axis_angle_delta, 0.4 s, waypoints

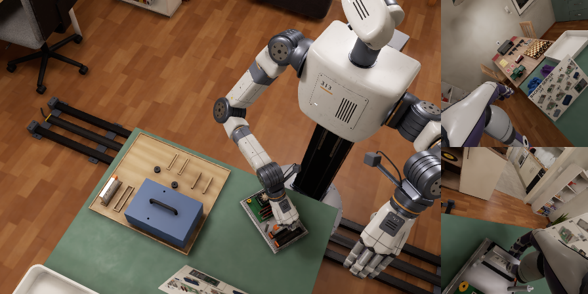R 371 53 100, -3 3 -100, 33 94 2, 9, tips 16 35 124, 24 59 125, 7 59 125, -10 43 56, -22 42 51. L 522 259 602, 0 0 -100, -100 0 0, 96, tips 15 12 123, 21 -106 124, 4 -106 125, -13 -107 122, -28 -104 102. Base. Camera 954 171 1487, -42 -30 -86, -62 79 3

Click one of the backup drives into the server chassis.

right position: 0.0 0.1 -1.7; rotation: 0.99 0.05 -0.16 0.1; gripper: 0.0; thumb: 0.4 3.2 -1.5; index: -0.3 -1.7 -0.7; middle: -0.2 -1.5 -0.7; ring: 0.0 0.0 0.0; little: 0.1 -0.1 0.1
left position: 0.0 0.0 0.0
base: 0.0 0.0 0.0
